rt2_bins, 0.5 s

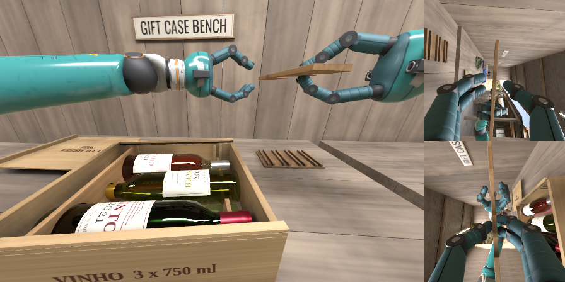R 480 -137 280, 34 94 0, 0 0 -100, 2, tips 0 -10 145, 12 10 147, -12 10 146. L 574 -45 280, 34 -94 0, 0 0 100, 30, tips 0 24 145, 12 -23 147, -12 -23 147. Base. Head 5 21. Camera 201 7 255, 93 7 -35, 8 -100 0

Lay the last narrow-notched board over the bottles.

0 128 128 128 128 128 128 255 128 128 128 128 128 128 128 128 128 132 115 128 130 126 129 214 128 125 127 128 131 127 128 131 127 128 128 128 128 128
